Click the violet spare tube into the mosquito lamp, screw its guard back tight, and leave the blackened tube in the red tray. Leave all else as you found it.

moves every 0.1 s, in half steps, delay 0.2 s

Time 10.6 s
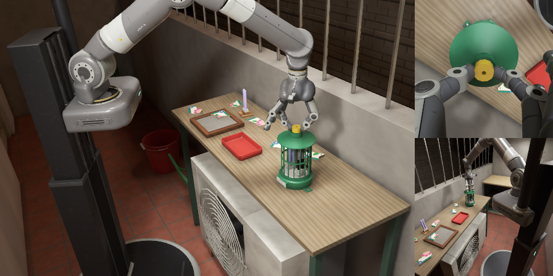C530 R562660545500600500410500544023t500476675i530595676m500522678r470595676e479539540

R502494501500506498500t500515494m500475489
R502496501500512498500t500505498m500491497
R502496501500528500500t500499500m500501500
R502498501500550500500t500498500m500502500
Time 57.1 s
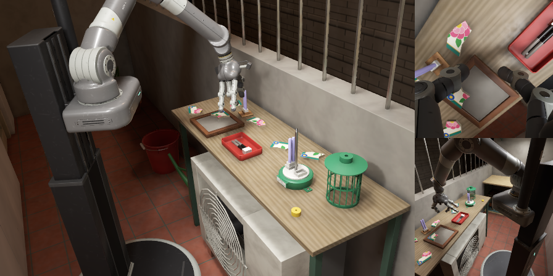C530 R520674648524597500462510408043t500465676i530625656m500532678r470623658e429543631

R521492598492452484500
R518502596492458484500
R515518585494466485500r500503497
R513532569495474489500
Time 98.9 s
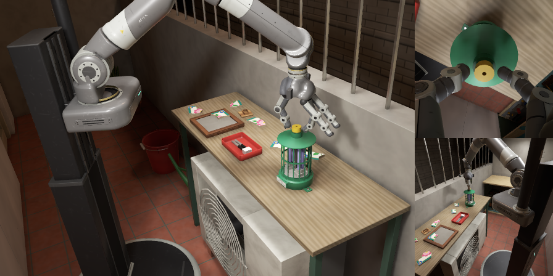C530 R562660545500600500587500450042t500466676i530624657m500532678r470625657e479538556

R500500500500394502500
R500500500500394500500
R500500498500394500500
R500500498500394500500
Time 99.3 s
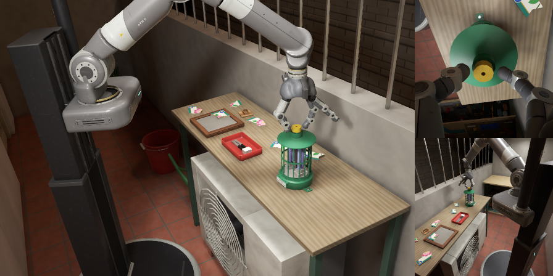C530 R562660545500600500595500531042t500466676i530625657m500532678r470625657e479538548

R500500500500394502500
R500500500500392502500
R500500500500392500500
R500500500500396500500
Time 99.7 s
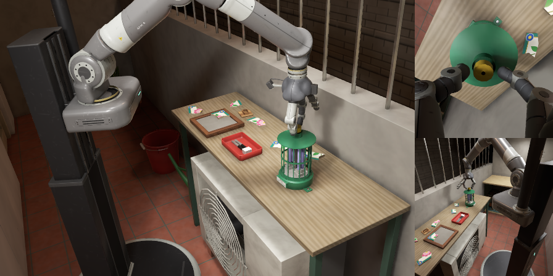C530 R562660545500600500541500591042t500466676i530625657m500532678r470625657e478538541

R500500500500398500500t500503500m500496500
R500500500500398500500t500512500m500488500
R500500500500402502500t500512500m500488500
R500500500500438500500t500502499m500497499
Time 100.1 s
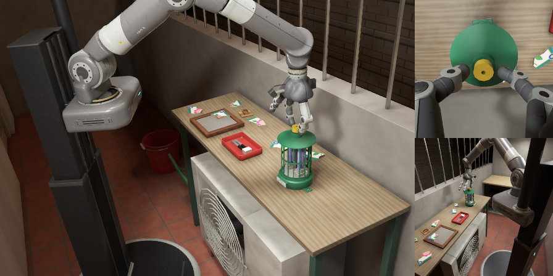C530 R562660545500600500461500592041t500466676i530625657m500531678r470625657e478540534

R500500502500482500500t500505498i500497503m500492497r500496503
R500500502500520500500t500509496i500493506m500483493r500493506
R500500500500544500500t500514495i500493506m500478492r500493506
R500498500500568500500i500492506m500480492r500492506
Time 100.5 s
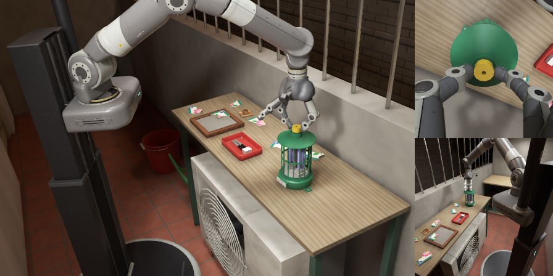C530 R562660545500600500423500564027t500473676i530624657m500524678r470624658e478541530

R500498500500590500500t500514496i500492506m500480493r500492506
R500498500500602500500i500492506r500492506
R500498500500606500500i500492505r500492505
R500498500500608498500i500492505m500480492r500492505
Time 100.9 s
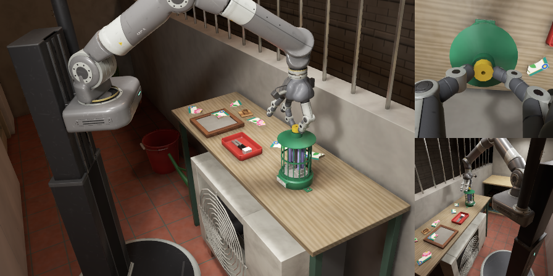C530 R562660545500600500455500589024t500474675i530616664m500522677r470615664e478540534

R498500500500608498500i500492505r500492505
R498500500500606500500i500492505r500492505
R499498502500606500500
R499498502500608500500
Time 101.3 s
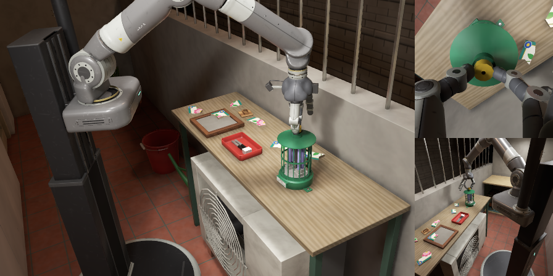C530 R562660545500600500544500590024t500475675i530605671m500522678r470605672e478538541

R499500502500608500500
R499500502500608500500
R499500502500608500500
R499500502500606500500
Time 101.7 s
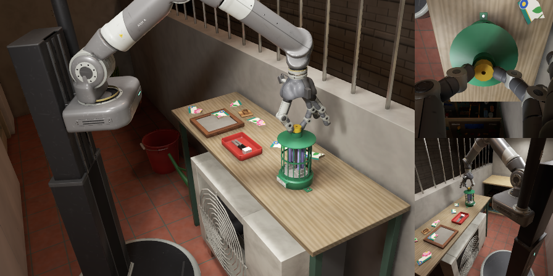C530 R562660545500600500596500527024t500475676i530599675m500522678r470599675e479538548

R499500502500606500500
R500500502500608500500
R500500502500608498500
R500500502500608498500
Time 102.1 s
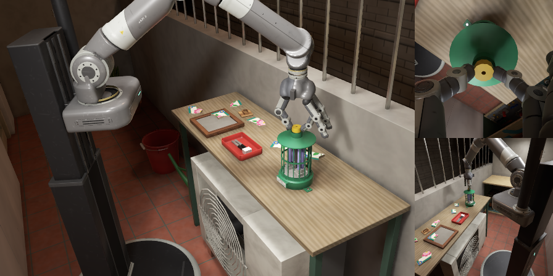C530 R562660545500600500585500447024t500475676i530599675m500522678r470599675e479538556

R500500502500608500500
R500500502500606500500
R500500502500606500500
R500500502500608500500
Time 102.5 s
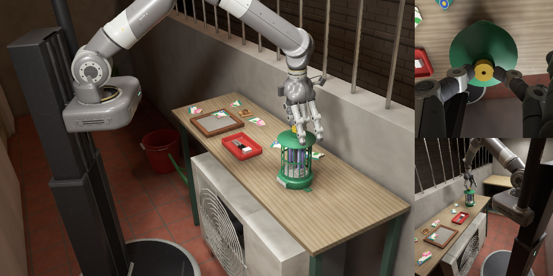C530 R562660545500600500517500401024t500475675i530599675m500522678r470599675e480540564

R500500502498608500500
R500500500498608500500
R500500500500606500500
R500500500500606500500
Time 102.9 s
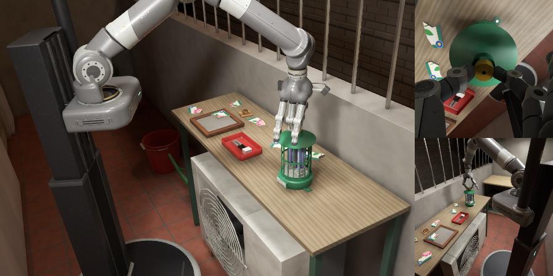C530 R562660545500600500439500421024t500475675i530599675m500523678r470599675e480543573

R500500500500606500500
R500500500498576500500
R500500500498530500500
hold
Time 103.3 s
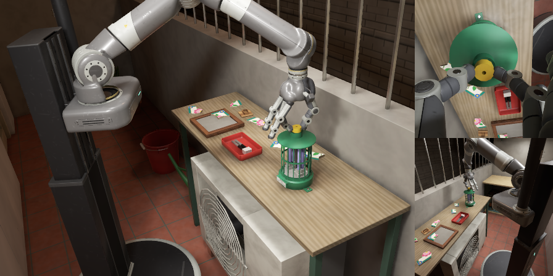C530 R562660545500600501400500492024t500475675i530599675m500523678r470599675e481548581

hold
R500500500500496500500t500508497m500486495
R500500500500490500500t500502499m500497499
R500500500500472500500t500499500m500501500
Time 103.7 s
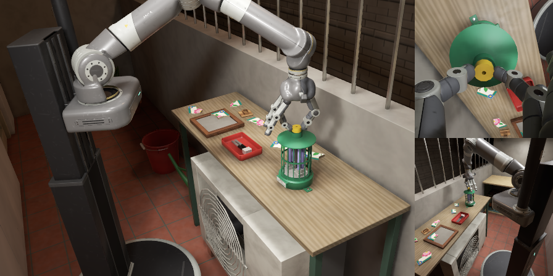C530 R562660545500600500400500505024t500475675i530599675m500523678r470599675e481549583

R500500500500452500500t500498500m500502500
R498500499500426500500t500497500m500503500
R498500499500404500500t500495500i500503498m500505500r500503498
R500500500502394500500t500492500i500514491m500506500r500514492
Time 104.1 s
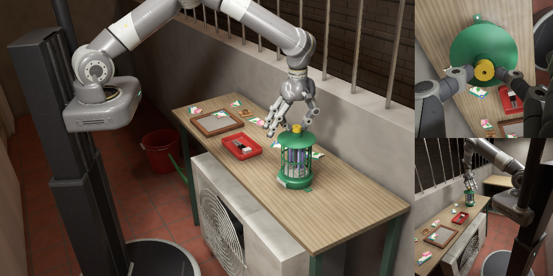C530 R562660545500600500401500484028t500473676i530599675m500525678r470599675e481548581

R500500500500392500500t500494500i500515490r500515491
R500498500500392500500t500497500i500516489r500513491
R500498500500392502500i500513490
R501498498500394502500i500510492r500505496
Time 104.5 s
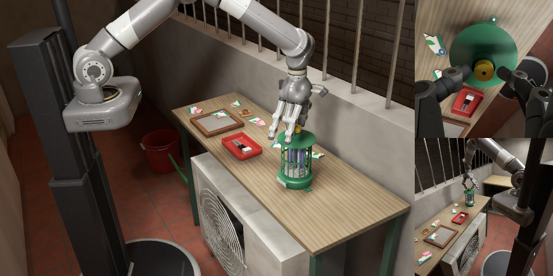C530 R562660545500600500442500419041t500467676i530610668m500531678r470611669e480543573

R500500500500394500500r500506495
R500500500502392500500
R500498500502392501500r500505496
R500500498500394500500i500501499r500505496
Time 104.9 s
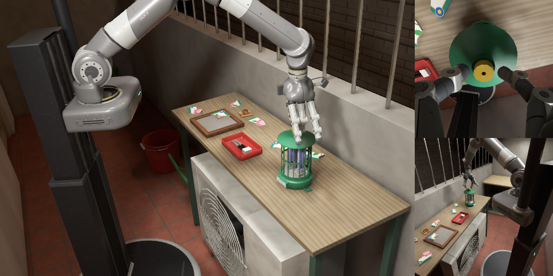C530 R562660545500600499521499402043t500466676i530623658m500532678r470615666e480540564

R500502500500394500500r500505496
R498500500500394500500r500505496
R500498500500394500500r500505496
R500498500500394502500r500505495
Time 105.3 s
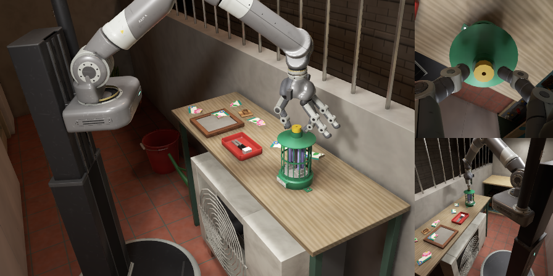C530 R562660545500600500587500451043t500466676i530624657m500532678r470618663e479538556

R502500500500392502500
R500500500500392500500
R500500498500394500500
R500500498500394500500
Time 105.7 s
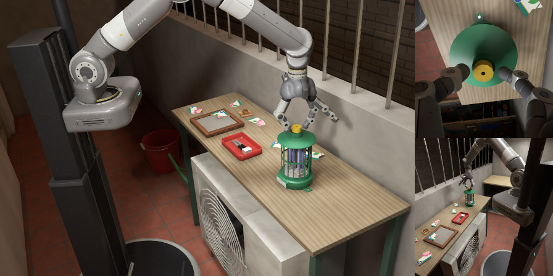C530 R562660545500600500598500521043t500466676i530625657m500532678r470623659e479538548

R500500500500394500500
R500500500500394500500
R500500500500394502500
R500500500500394502500
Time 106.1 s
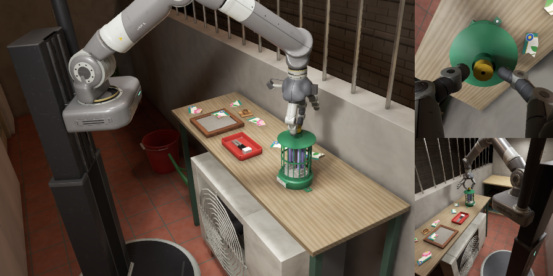C530 R562660545500600500541500591043t500466676i530625657m500532678r470625657e478538540

R500500500500396500500t500503500m500497500
R498500500500398500500t500511500m500488500
R500500500500402500500t500512500m500488500
R502500500500438500500t500501500m500498500
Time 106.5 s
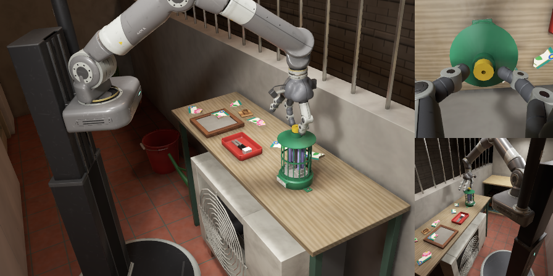C530 R562660545500600500461500592042t500466676i530625657m500531678r470625657e478540534

R500500500500484500500t500504498i500498502m500493497r500497503
R500502500500520500500t500509497i500493506m500484494r500494505
R500500500500542500500t500514495i500493506m500478491r500493506
R500500500500568500500i500492506m500480493r500492506
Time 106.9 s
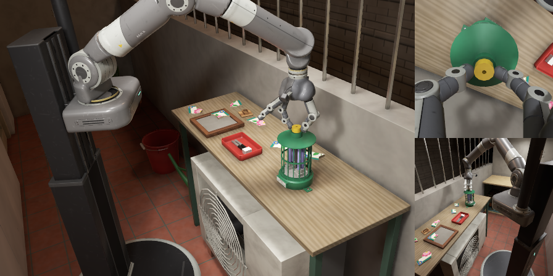C530 R562660545500600500423500564027t500473676i530624657m500524678r470624657e478541530

R500500500500592500500t500513495i500492506m500479492r500492506
R498498500500602500500t500513496i500492506r500492506
R498498500500606500500i500492505r500492505
R498500500500608500500i500492505r500492505
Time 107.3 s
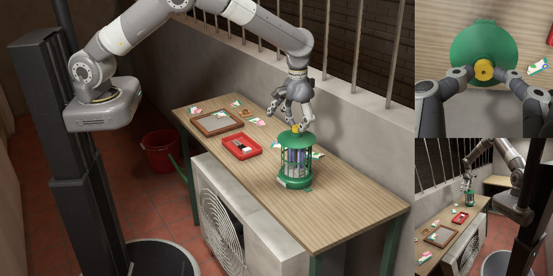C530 R562660545500600500464500593024t500475675i530615665m500522677r470615664e478540534

R498500500500608500500i500492505r500492505
R498500500500608500500i500492505r500492505
R499500502500606500500i500492504r500492504
R499500502500606500500r500493503
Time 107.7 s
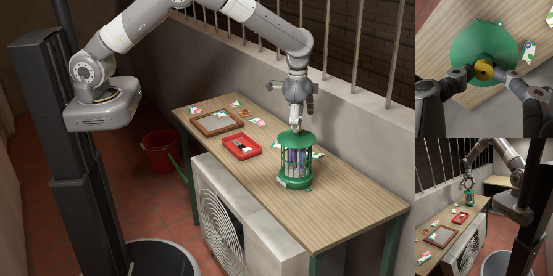C530 R562660545500600500545500589024t500475675i530605671m500522677r470605671e479539541

R499500502500608500500
R499500502500608500500i500497501m500480493r500497502
R499500504500606500500
R499500504500606500500
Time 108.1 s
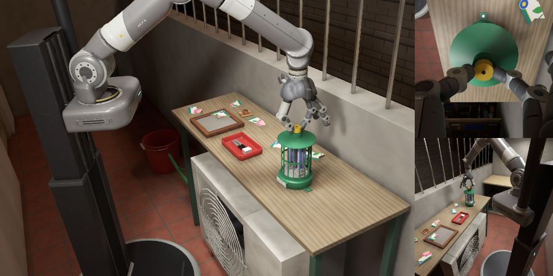C530 R562660544500600500596500527024t500475675i530597675m500522677r470597675e479538548

R499500504500608500500
R499500504500608500500
R501500504500608500500
R501500504500606500500
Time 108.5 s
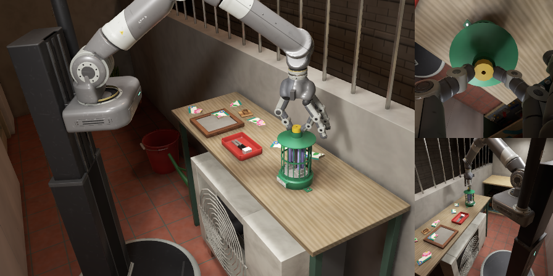C530 R562660544500600500590500456024t500475675i530595676m500522677r470595677e479538556

R501500504500606498500
R500500502498608499500
R502500501500608500500
R502500501500608500500
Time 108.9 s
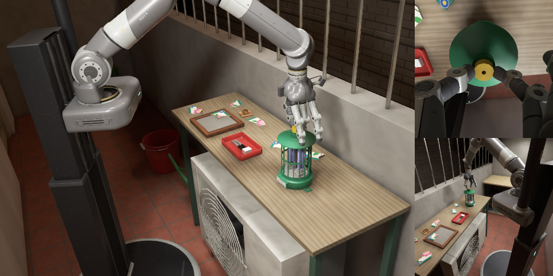C530 R562660545500600500518500402024t500475675i530595676m500522678r470595677e480539564

R502500501500608500500
R502500500500606500500
R502500500500606500500
R500500500498608500500
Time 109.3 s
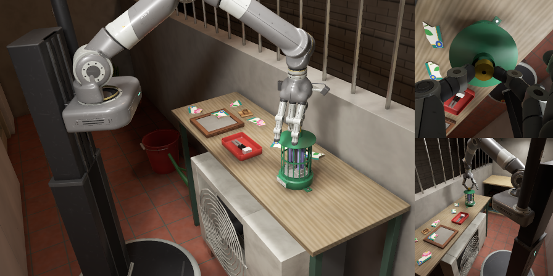C530 R562660545500600500439500421024t500475675i530595676m500523678r470595677e480543573

R500500500498606500500
R500500498500574498500
R500500498500530498500
hold
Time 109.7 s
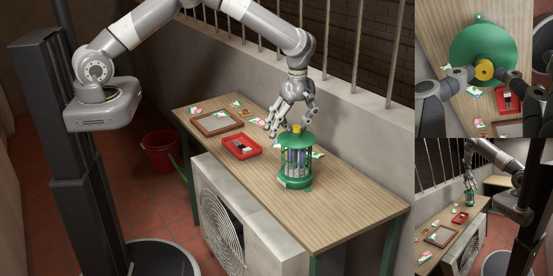C530 R562660545499600500400499492024t500475675i530595676m500522678r470595677e481548581

hold
R500500498500496500500t500508497m500486495
R500500498500490500500t500502499m500497499
R500500498500472500500t500499500m500501500
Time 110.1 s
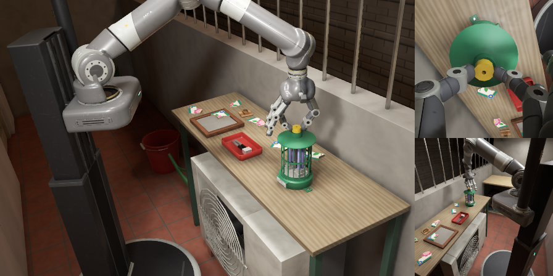C530 R562660545500600500400500505024t500475675i530595676m500522678r470595677e481549583

R500500500500452500500t500498500m500502500
R500502498500426500500t500497500m500503500
R500502500500406502500t500495500i500504498m500505500r500504498
R500500502500396502500t500492500i500515492m500508500r500516491
